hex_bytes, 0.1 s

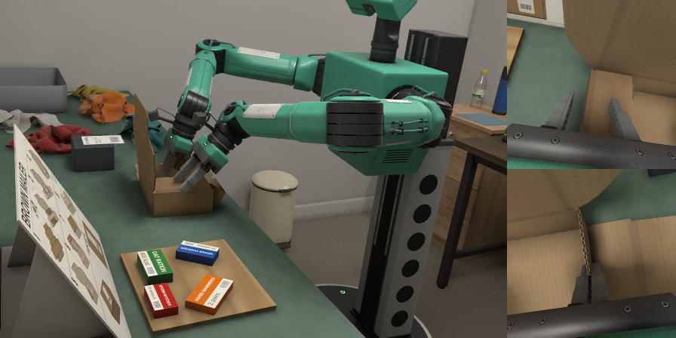R -205 552 1373, -34 93 -13, -36 0 93, 2. L -131 489 1168, -63 74 -22, -35 -2 94, 51. Base. Camera 1395, 3 35 94, 100 -8 0

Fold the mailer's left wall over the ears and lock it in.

800800800800800800FF87BD7F28567F17EB8018C0800800800
